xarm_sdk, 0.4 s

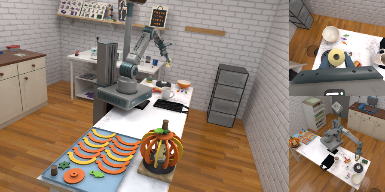R 66 687 290, 45 29 -84, 55 -84 0, 42. Base. Camera 893 -1237 738, -44 81 -38, 85 52 11
arm.set_servo_cartesian([66.5, 687.0, 290.0, 179.8, -32.7, 33.5])
arm.set_gripper_position(325)
base.move(0.0, 0.0, 0.0)

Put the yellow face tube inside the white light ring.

arm.set_servo_cartesian([28.7, 741.9, 291.9, 181.1, -31.1, 38.0])
arm.set_gripper_position(248)
